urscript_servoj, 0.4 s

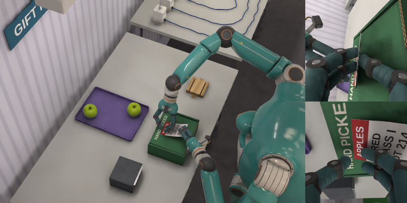R joints 108 39 -107 87 -58 43 55, 493 10 117, 1 37 -93, -100 2 0, 14, tips 0 -16 145, 12 15 147, -12 15 147. L joints 16 34 -37 132 17 -38 35, 401 5 128, 66 -71 -26, -40 -3 -91, 0, tips 0 10 144, 12 -3 145, -12 -3 145. Torso joints 481. Base. Camera 216 1061 1763, 18 -57 -80, -94 -35 4
servoj([1.8850, 0.6882, -1.8648, 1.5163, -1.0073, 0.7568, 0.9520]) # right
rq_move(226) # right
set_thumb([0.000, -0.016, 0.145]) # right
set_index([0.012, 0.015, 0.147]) # right
set_middle([-0.012, 0.015, 0.147]) # right
servoj([0.2781, 0.5970, -0.6451, 2.3023, 0.2885, -0.6715, 0.6081]) # left
rq_move(255) # left
set_thumb([0.000, 0.010, 0.144]) # left
set_index([0.012, -0.003, 0.145]) # left
set_middle([-0.012, -0.003, 0.145]) # left
set_torso([0.481])
set_base([0.000, 0.000, 0.0000])

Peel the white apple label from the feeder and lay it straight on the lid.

servoj([1.8543, 0.6710, -1.8769, 1.5043, -1.0243, 0.7292, 0.9481]) # right
set_thumb([0.000, -0.017, 0.145]) # right
servoj([0.3129, 0.6051, -0.6346, 2.3010, 0.3477, -0.7236, 0.6369]) # left
rq_move(254) # left
set_thumb([0.000, 0.004, 0.141]) # left
set_index([0.012, 0.001, 0.143]) # left
set_middle([-0.012, 0.002, 0.142]) # left
set_base([0.000, 0.000, -0.0001])
